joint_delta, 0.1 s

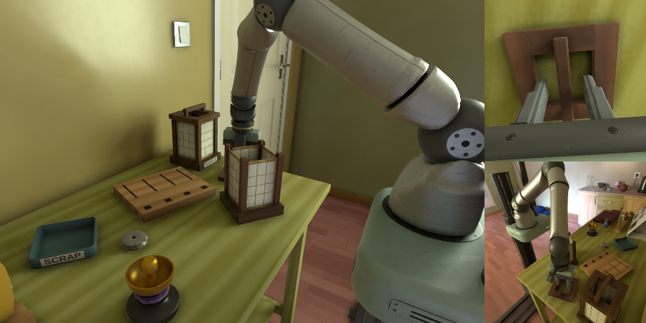R joints -9 55 -40 98 47 46 17, 550 -186 35, 0 0 -100, -95 -32 0, 40. Torso joints 524. Base. Camera 122 605 442, 43 -81 -40, -87 -49 4

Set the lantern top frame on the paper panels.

R503501504501504496496462 B500500500
